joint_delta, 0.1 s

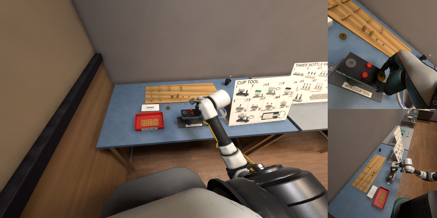R joints 4 27 123 15 -89 26, 435 -341 126, 0 1 -100, 97 -23 0, 13, tips 13 27 124, 15 65 125, 7 45 62, -10 43 56, -22 42 51. Torso joints 444. Base. Head -15 50. Camera 65 -25 663, 62 -16 -77, -26 -97 0

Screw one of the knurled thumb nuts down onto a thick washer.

R512504509505480504507t501494500i500506500m500500500r500500501l501499501 B500500500
